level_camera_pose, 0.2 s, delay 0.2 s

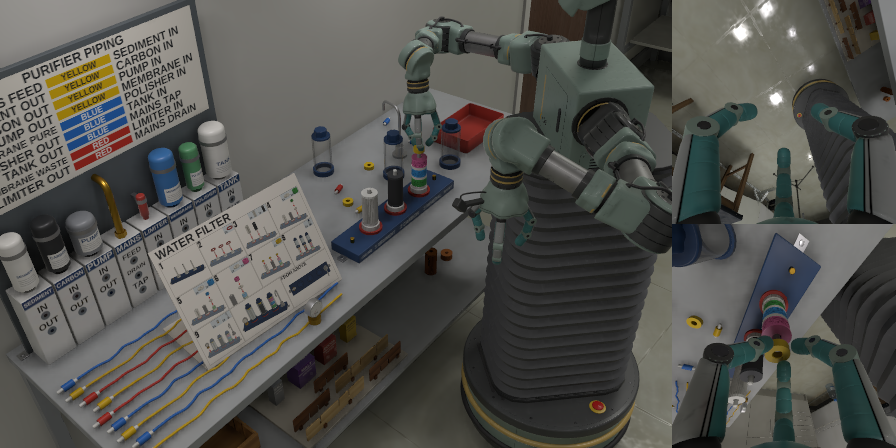R 177 1029 1706, 6 97 -22, 72 -19 -66, 26, tips 0 -23 146, 15 9 144, -20 11 147. L 267 896 1087, -1 100 0, -70 -1 72, 69, tips 0 43 147, 37 -21 147, -37 -21 147. Base. Camera 2017, -4 60 80, 100 6 0
R544757676506597478572481434026t500500500i500500500m500500500 L567724522499600500430499572069t500500500i500500500m500500500 B500500500

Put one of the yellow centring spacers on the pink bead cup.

R544762677506597478572481434011t500502499m505495497 L567724522499600500430499572070
